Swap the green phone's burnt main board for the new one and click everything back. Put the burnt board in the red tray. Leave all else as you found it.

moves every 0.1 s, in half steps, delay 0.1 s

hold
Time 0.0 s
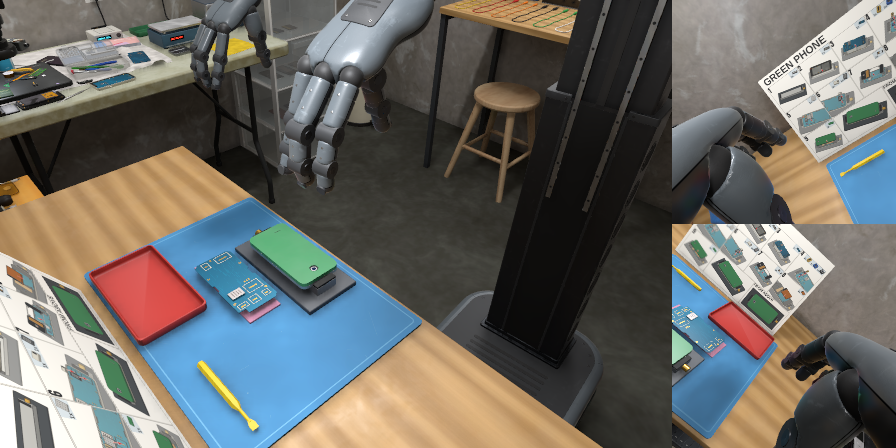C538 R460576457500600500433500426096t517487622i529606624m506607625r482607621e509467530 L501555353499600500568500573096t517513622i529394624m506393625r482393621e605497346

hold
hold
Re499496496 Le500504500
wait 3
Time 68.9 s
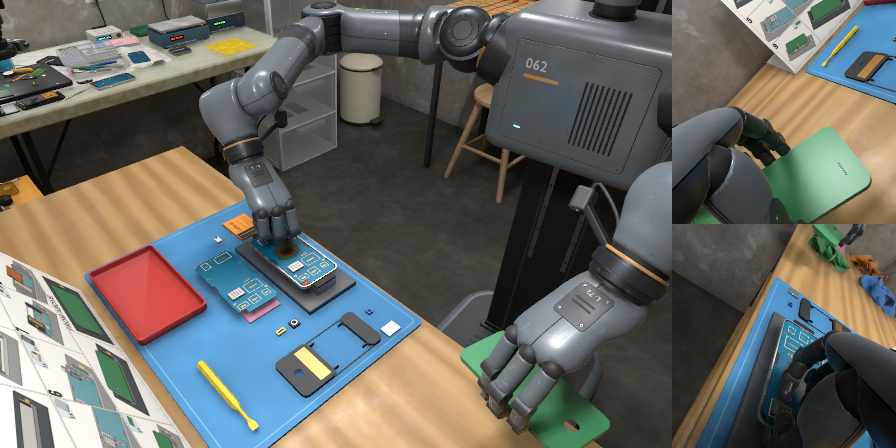C538 R475630412499600502553502415001t517533607i525558609m506544573r487540566e495575511 L549611328500600501589500546068t517494624i528410625m506410625r484410621e660569336

Rm500500497 Li502507501m499505500r498502500
Rt501505498m500500497r500500498 Li502507500r498502500
Ri500495498r500501498 Li502507500m499505500r498502500
Rt501506498m500500498r500501498 Li502507500m499505499r498502500
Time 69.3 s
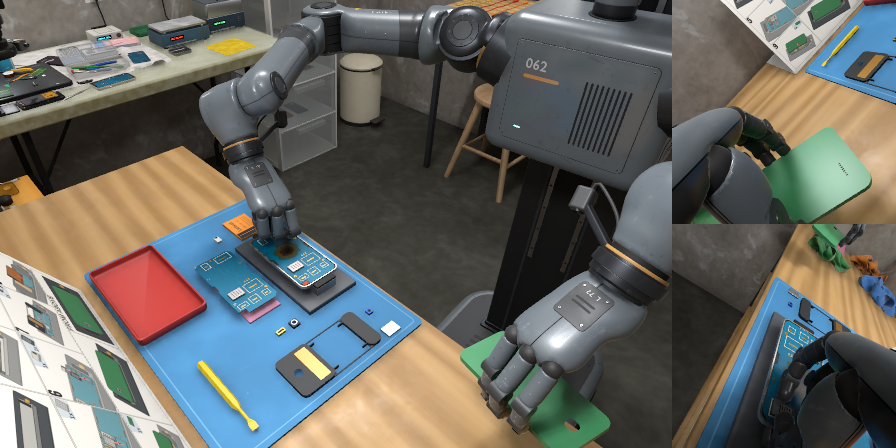C538 R475630412499600502553502415001t517533607i525557609m506544570r487541562e495575511 L549611328500600501589500546068t517494624i527410625m506410625r484410621e660569336

Rt501507498i500494497m500500498r500501498 Li502507500m499505499r498502500
R500500500 Li502507500m499504499r498502500
R500498500t501509497i499493496m500500497r500501497 Li502507501m499504500r498502500
Li502507500m499504500r498502500
Rt501510496i499491495m500500498 Li502507500m499505500r498502500
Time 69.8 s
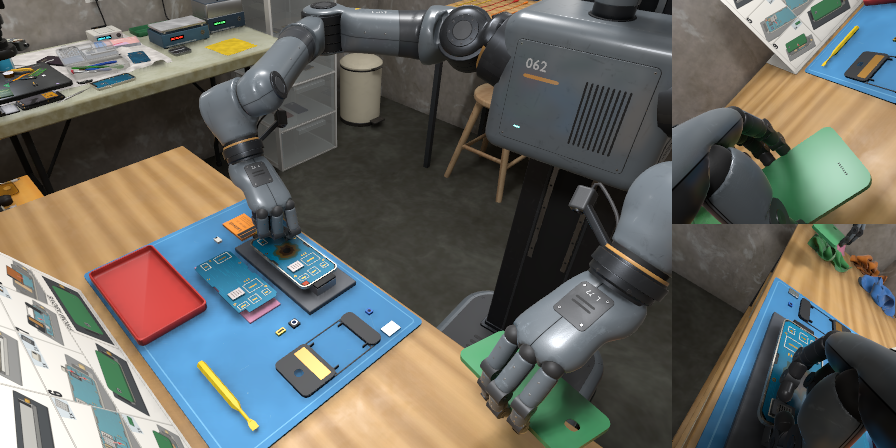C538 R475630412499600502553502415001t517533608i525557609m506544566r487542559e495575511 L549611327500600501589500546068t517494624i527410625m506410624r484410621e660569336

R500498500 Li502507500m499505500r498502500
Rt501510495i499490494m500501498r500500498 Li502507501m499505500r498502500
Li502507501m499504500r498502500
R500496500 Li502507501m499505500r498502500
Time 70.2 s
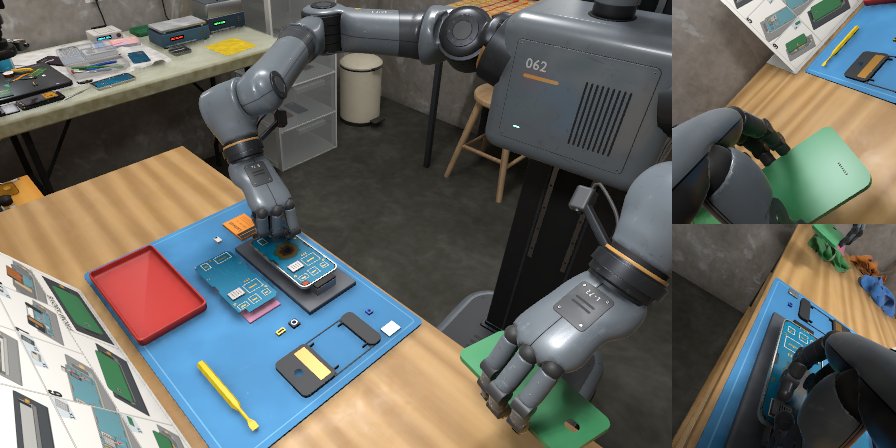C538 R475630412499600502553502415001t517534608i525557609m506545564r486542557e495575511 L549611327500600501589500546068t517494624i528410625m506410625r484410621e660569336

Li502507500r498502500
R496492511 Li502507500m499505500r498502500
R483482532 Li502507500r498502500
R469480559 Li502507500r498502500
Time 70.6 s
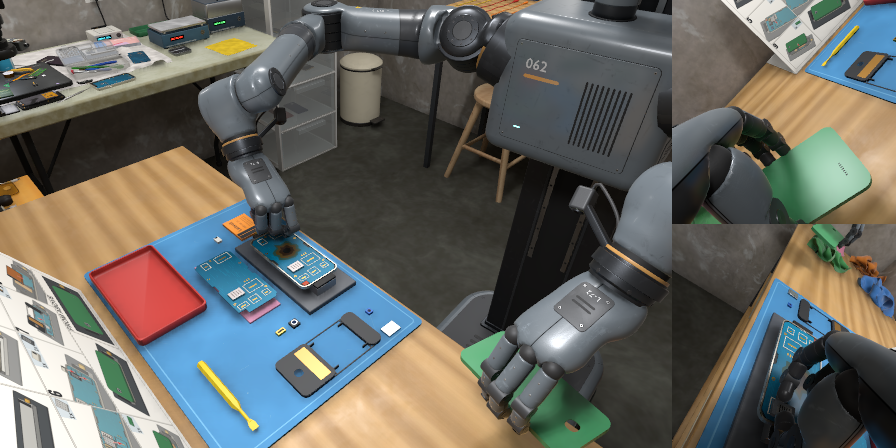C538 R474629414499600502553502415001t517534608i525557609m506545564r486542557e495574512 L549611327500600501589500546068t517494624i527410625m506410625r484410621e660569336

R457490584 Li502507500m499504499r498502500
R455508590 Li502507501m499504500r498502500
R459528580 Li502507501m499504500r498502500
R469540556 Li502507501m499505500r498502500
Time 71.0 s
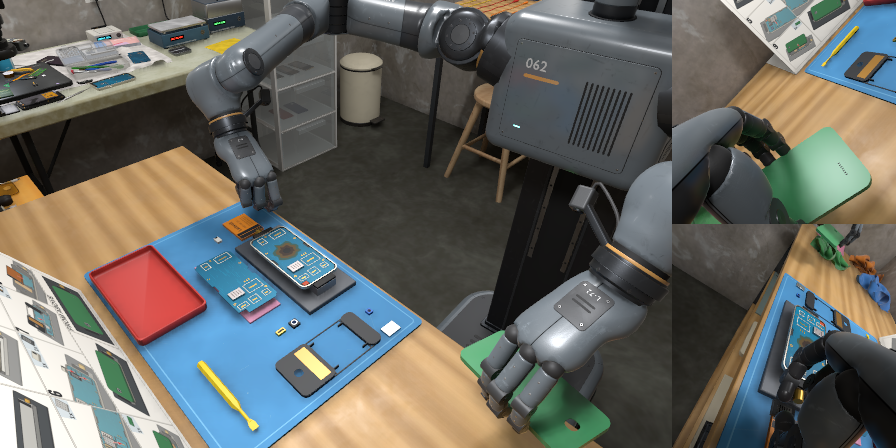C538 R464629433499600501553502415001t517534608i525557609m506545564r486542556e500566521 L549611328500600501589500546068t517494624i528410625m506410625r484410621e660569336

R486546524e502508504 Li502507500r498502500
R499540506500500500500e498510499 Li502507500m499505500r498502500
R500526500e496506495 Li502507500m499505500r498502501
R500512500e496504495 Li502507500m499504499r498502501
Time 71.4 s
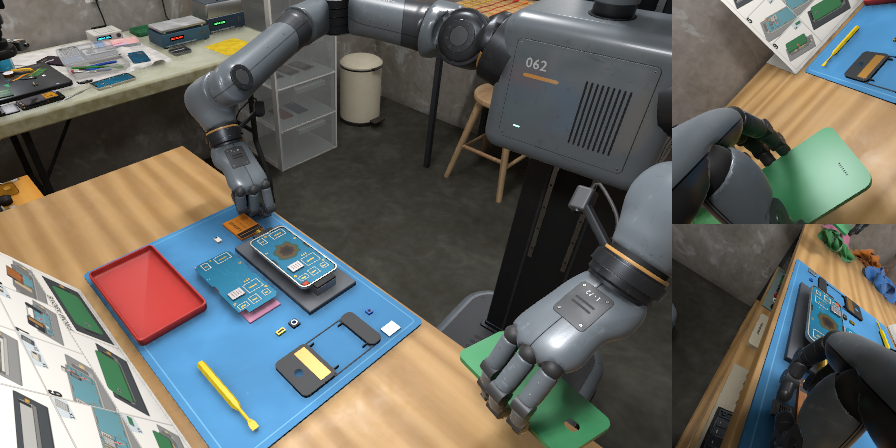C538 R462637436499600501553502415001t517534608i525557609m506545564r486542556e500567521 L549611327500600501589500546068t517494624i527410625m506410625r484410621e660569336

R501504498 Li502507500m499504499r498502500
Li502507500m499504499r498501500
Li502507500m499505500r498501500
Li502507500m499505500r498502500
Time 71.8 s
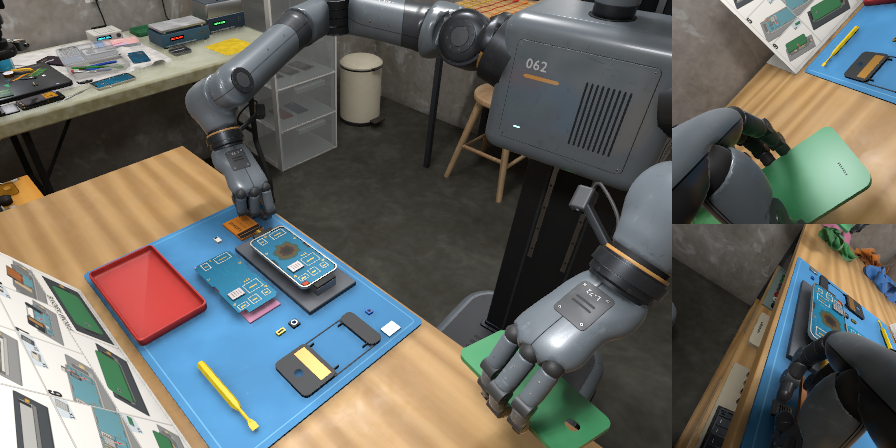C538 R462637436499600501553502415001t517533608i525557609m506545564r486542556e500567521 L549611328500600500589500546068t517494624i528410625m506410624r484409621e660569336

Rt501505498i500495497 Li502507500m499505500r498501500
R500502500t500501500i500499500 Li502507501m499505500r498501500
R500500500t500499500i500501500 Li501507501m499504500r498502500
Rt500498500i500502500 Li501507501m499505500r498502500
R500488500t500497500i500503500 Li502507501m499505500r498502500
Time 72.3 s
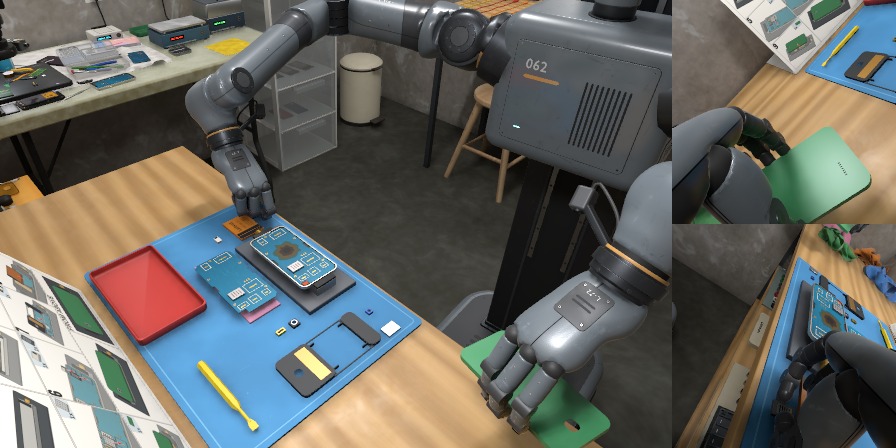C538 R462637436499600501553502415002t517533608i525557609m506545564r486542556e500567521 L549611328500600501589500546068t517494624i528410625m506410624r484409621e660569336

R502470501t500496500i500506500m500500502r500499502 Li502507501m499505500r498502500
R506452490500510500500t500495501i501507500m500499505r500499505 Li502507500m499505500r498502500
R514442469500530500500t500496500m500498507r500498506 Li502507500m499505500r498502500
R523452451500550500500m500499507r500499506 Li502507500m499505500r498502500
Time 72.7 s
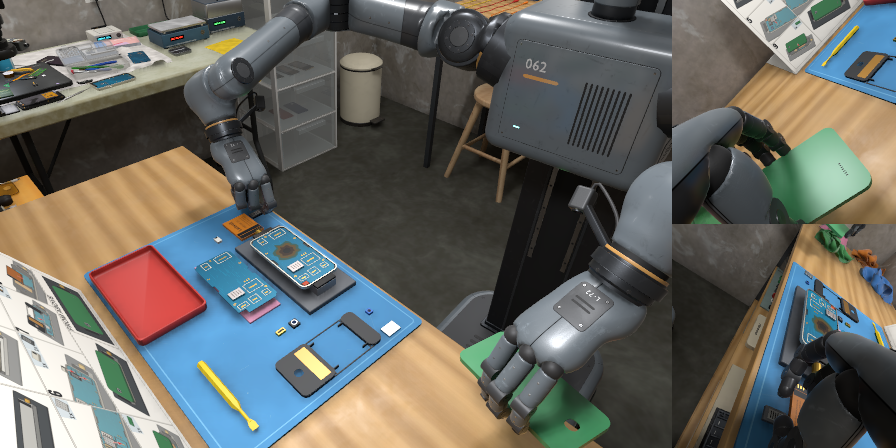C538 R463630434499600501548502412010t517528608i526565609m506544567r487541560e501562522 L549611328500600500589500546068t517494624i527410625m506410625r484410621e660569336

R530476439501564498500m500500506r500499505 Li502507500m499504499r498502500
R533496434501572498500 Li502507500m499504499r498502500
R531500433500570500500r500500502 Li502507500r498502500
R530500434499566502500 Li502507500m499505500r498502500
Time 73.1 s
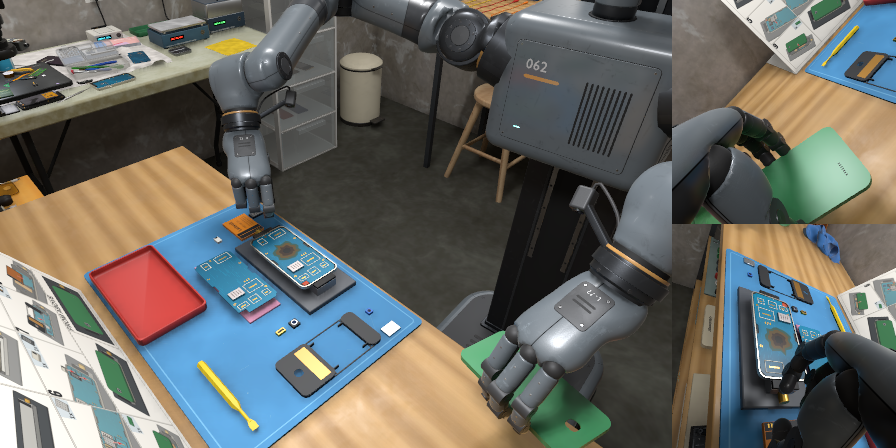C538 R469626422501600503503503400012t517527608i526566609m506544574r487540566e503558523 L549611327500600501589500546068t517494624i527410625m506410624r484410621e660569336

R532500435499566502500 Li502507500m499505500r498502500
R535502430500570500500 Li502507500m499504500r498502500
R535502426502576501500e461608444 Li502507501m499504500r498502500e498500499
R532500424501578503500 Li502507501m499504500r498502500
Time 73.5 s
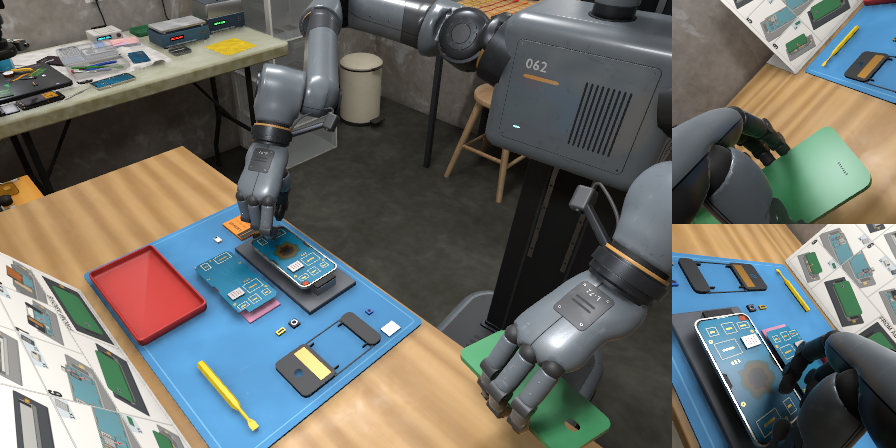C538 R477625407503600503454504411012t517526608i526566609m506544574r487540566e497572516 L549611328500600500589500546068t517494624i527410624m506410624r484410621e660569336

R530502427501574503500 Li501507501m499505500r498502500
R528504442501558503500 Li502507500m499505500r498502500
R521510461501538503500 Li502507500m499505500r498502500
R511510481502520501500 Li502507500r498502500
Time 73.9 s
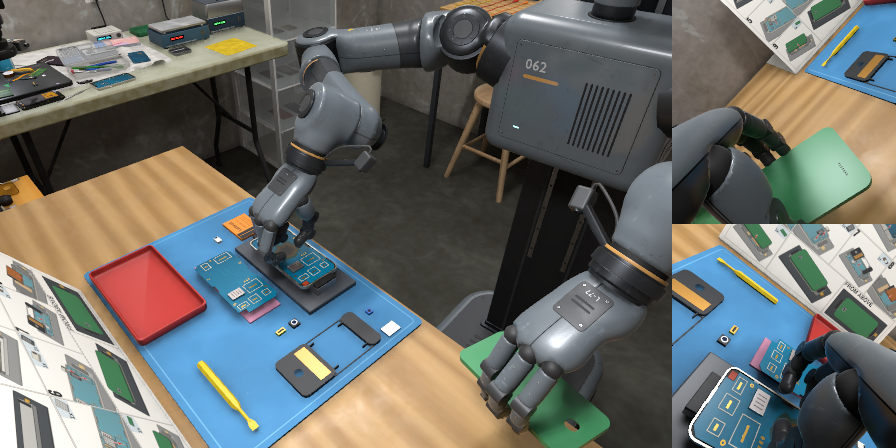C538 R482626395504600502420504440012t517526608i526566609m506544574r487540566e492586500 L549611327500600500589500546068t517494624i527410625m506410625r484410621e660569336

R503506495502508501500 Li502507501m499504500r498502500
Li502507501m499504500r498502500
R500500500 Li502507501m499505500r498502500
Li502507500m499505500r498502500
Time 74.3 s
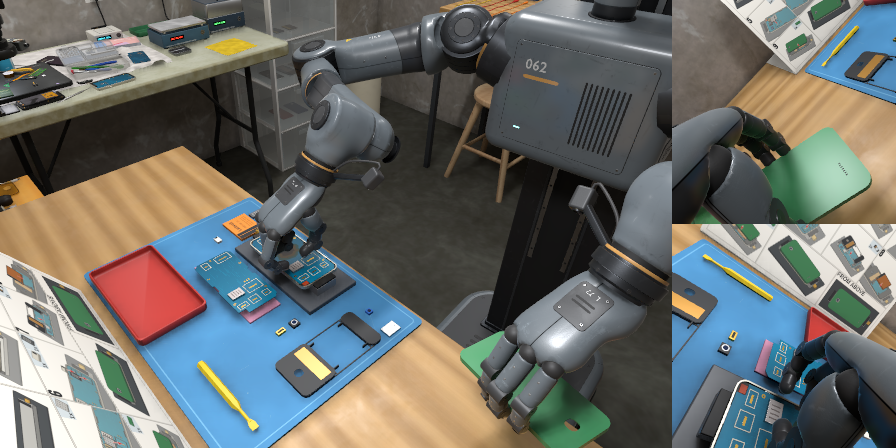C538 R483627392504600502415504448012t517526608i526566609m506544574r487540566e492589495 L549611328500600500589500546068t517494624i527410625m506410625r484410621e660569336

R500504500 Li502507500m499505500r498502500
R500512500 Li502507500m499504500r498502500
R499516502 Li502507500m499504499r498502500
R499516502 Li502507500m499505499r498502500
